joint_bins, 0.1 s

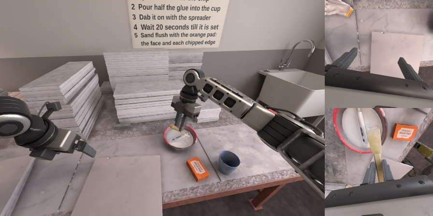R joints 68 29 -56 77 80 -104 102, 505 -146 979, -13 22 -97, -86 -50 0, 18. L joints 52 58 -46 126 66 -94 41, 420 225 999, 33 -9 -94, -26 -97 0, 110. Torso joints 444. Base. Head -9 34. Camera 127 -14 1336, 82 -13 -56, -16 -99 0

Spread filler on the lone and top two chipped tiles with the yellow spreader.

128 128 128 128 128 128 128 0 128 128 128 128 128 128 128 255 128 128 128 128 128 128
